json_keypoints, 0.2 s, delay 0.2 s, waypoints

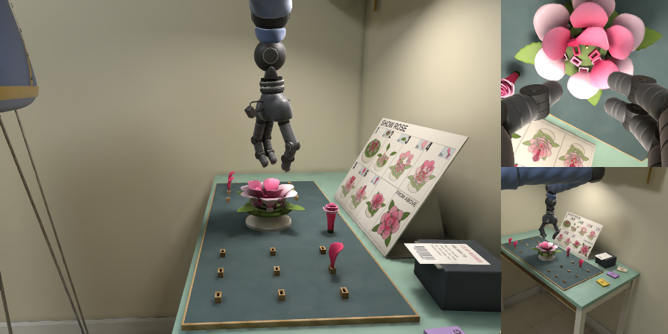R 757 -108 981, 9 7 -99, -31 95 4, 46, tips 0 -35 176, 15 33 178, -15 34 178. Base. Camera 435 -926 1174, 28 93 -23, 96 -29 -2
{"arm": {"points": [745.2, -117.2, 1100.1, 766.8, -139.5, 979.6, 746.3, -77.2, 982.3], "thumb": [0.0, -34.8, 176.3], "index": [15.2, 33.1, 178.2], "middle": [-15.2, 33.5, 178.3]}, "base": [0.0, 0.0, 0.000]}

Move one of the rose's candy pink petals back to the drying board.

{"arm": {"points": [730.7, -106.5, 1094.8, 761.4, -105.2, 974.2, 703.0, -75.5, 977.5], "index": [15.2, 33.2, 178.1], "middle": [-15.2, 33.6, 178.3]}, "base": [-0.1, 0.0, 0.000]}
